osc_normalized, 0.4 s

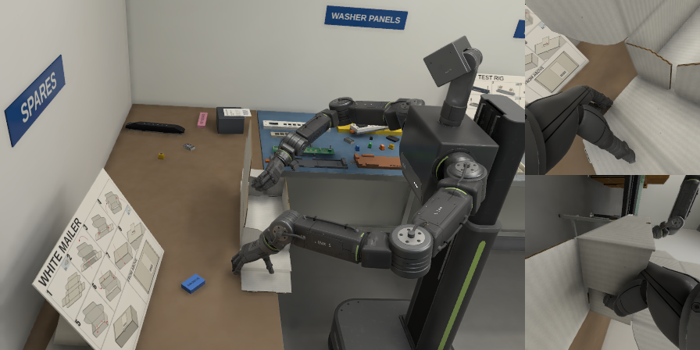R 582 -136 842, 80 3 -61, -3 100 0, 0, tips 14 35 102, 18 46 103, 7 44 102, -10 64 102, -23 65 91. L 604 245 818, -14 -8 -99, -95 28 12, 80, tips 12 7 104, 17 -86 105, 3 -86 105, -11 -86 102, -23 -83 88. Base. Camera 712 1239 1709, -9 -85 -51, -100 6 8

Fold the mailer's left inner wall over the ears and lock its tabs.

[0.000, 0.000, 0.000, 0.000, 0.000, 0.000, 1.00, 0.000, 0.000, 0.000, 0.000, 0.000, 0.000, 0.000, 0.000, 0.000, 0.000, 0.000, 0.000, 0.000, 0.000, 0.000, -0.065, -0.001, 0.000, 0.000, 0.000, 0.000, -0.99, 0.000, 0.000, 0.000, 0.004, -0.008, 0.002, 0.000, 0.000, 0.000, 0.000, 0.000, 0.000, 0.000, 0.000, 0.000, 0.000, 0.000, 0.000]
